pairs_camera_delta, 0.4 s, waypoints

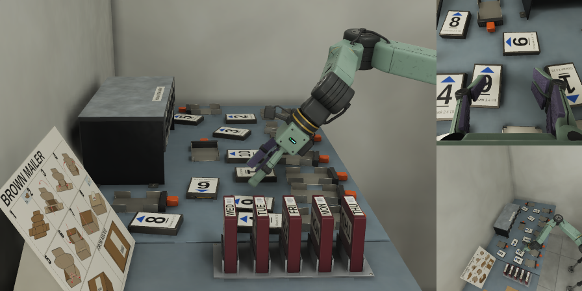R 85 61 1338, -64 70 32, 12 -32 94, 82. Base. Camera 549, 0 -95 -32

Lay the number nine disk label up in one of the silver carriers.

position x=-12 y=+7 z=-36 rotation rx=+0.2 ry=+1.6 rz=+0.5 | base forward=+0 left=+0 turn_left=+0.0
